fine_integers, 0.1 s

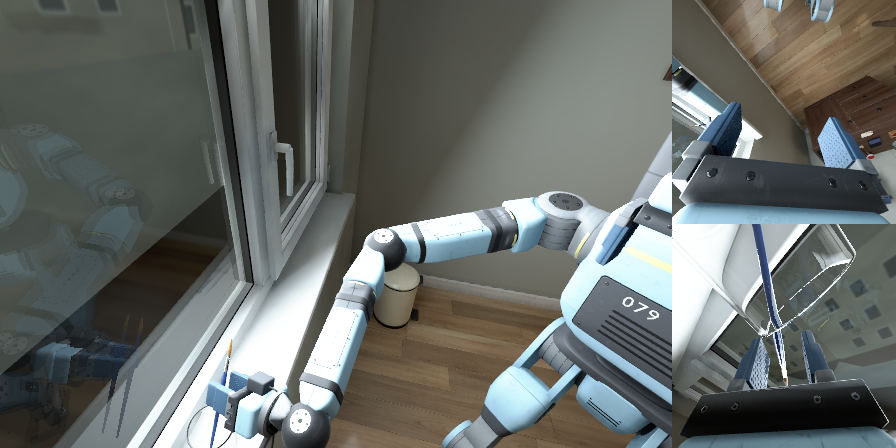R 832 -401 128, 51 -85 -17, 77 36 53, 42. L 429 -56 492, 0 0 -100, 0 100 0, 94. Camera 855 -43 702, -47 -69 -55, -84 54 5
83233,-40092,12796,12560,12182,-3383,4159,42900,-5637,49248,24,-31414,9,9400

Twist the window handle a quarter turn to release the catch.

82729,-39645,12997,12553,12200,-3362,4159,42916,-5633,49244,23,-31413,10,9400
